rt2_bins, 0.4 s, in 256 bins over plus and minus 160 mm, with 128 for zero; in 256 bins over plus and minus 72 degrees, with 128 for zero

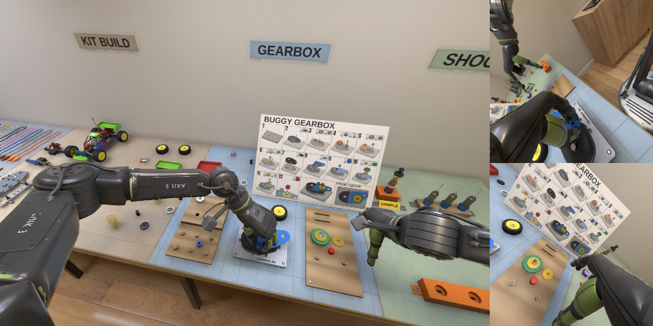R 458 -232 112, -1 -1 -100, 100 0 -1, 96, tips 15 -13 123, 24 105 124, 6 106 125, -10 40 66, -21 39 59. L 413 42 65, 1 -2 -100, 21 98 -1, 10, tips 16 -35 124, 24 -59 125, 6 -60 125, -10 -43 56, -22 -42 51. Base. Camera 106 17 625, 74 16 -65, 21 -98 0

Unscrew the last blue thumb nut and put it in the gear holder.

0 128 128 128 128 128 128 0 128 128 128 128 128 128 128 128 128 128 128 128 128 128 128 129 128 127 129 128 84 202 128 135 129 128 122 129 128 122 129 128 128 128 128 128 128 128 128 128
